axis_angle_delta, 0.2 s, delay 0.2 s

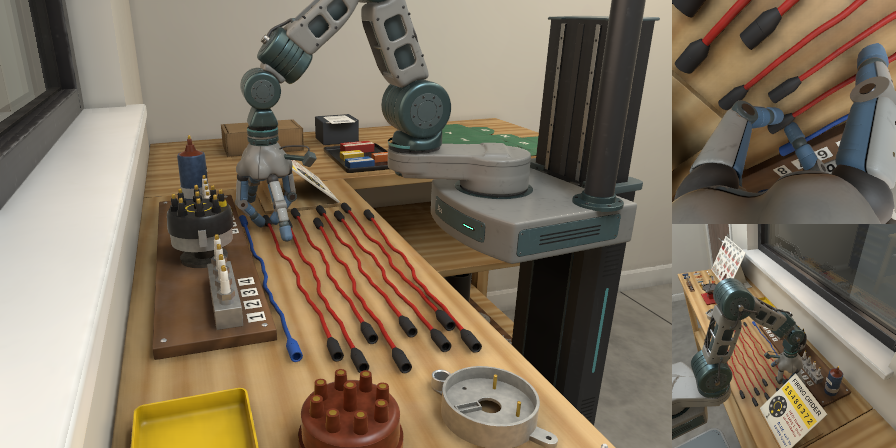R 515 -117 877, 0 -3 -100, 100 8 0, 9, tips 0 -14 156, 114 0 146, 0 14 156, -114 0 146. Base. Camera 755 963 1283, -32 -88 -36, -94 34 -2

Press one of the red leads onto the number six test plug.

position: 0.0 0.1 2.2; rotation: -0.21 0.98 0.01 0.3; gripper: 0.0; thumb: 0.0 1.1 -0.6; index: -1.1 0.0 0.7; middle: 0.0 -1.8 -1.0; ring: 1.1 0.0 0.7
base: 0.0 0.0 0.0
